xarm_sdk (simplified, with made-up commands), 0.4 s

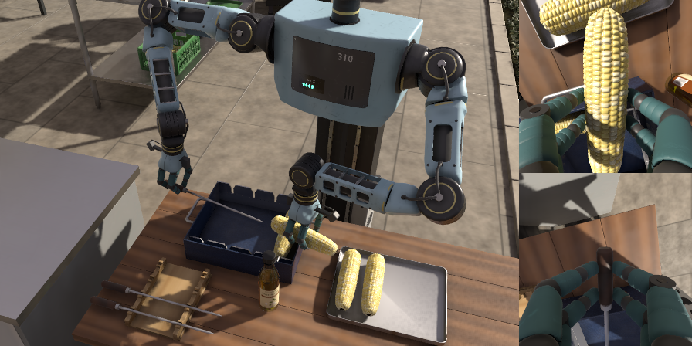R 258 -397 126, 1 -7 -100, -100 3 -1, 11, tips 19 -14 129, 19 14 130, -19 14 131, -19 -14 131. L 260 18 120, 0 2 -100, 99 -11 0, 39, tips 19 28 131, 19 -27 131, -19 -27 131, -19 28 131. Base. Camera 1095 347 1068, -68 -37 -64, -48 88 -1
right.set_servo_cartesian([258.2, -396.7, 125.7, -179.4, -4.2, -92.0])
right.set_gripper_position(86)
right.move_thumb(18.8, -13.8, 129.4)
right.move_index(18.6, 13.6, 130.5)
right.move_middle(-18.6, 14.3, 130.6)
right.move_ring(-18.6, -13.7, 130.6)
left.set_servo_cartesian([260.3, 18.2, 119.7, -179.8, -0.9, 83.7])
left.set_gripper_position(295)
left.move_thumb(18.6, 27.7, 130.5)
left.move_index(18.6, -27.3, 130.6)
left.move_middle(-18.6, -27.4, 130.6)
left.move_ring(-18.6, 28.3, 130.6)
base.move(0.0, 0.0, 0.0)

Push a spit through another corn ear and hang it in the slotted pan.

right.set_servo_cartesian([243.9, -396.3, 126.2, -179.7, -3.7, -93.0])
right.set_gripper_position(0)
right.move_thumb(18.8, 10.2, 116.3)
right.move_index(18.6, -25.1, 102.1)
right.move_middle(-18.6, -25.4, 101.3)
right.move_ring(-18.6, 25.8, 101.5)
left.set_servo_cartesian([261.7, 6.2, 120.3, -180.3, -0.1, 87.0])
left.set_gripper_position(184)
left.move_thumb(18.6, 20.2, 128.3)
left.move_index(18.6, -14.6, 127.2)
left.move_middle(-18.6, -14.7, 127.2)
left.move_ring(-18.6, 15.4, 127.1)
base.move(-0.1, -0.2, 0.0)
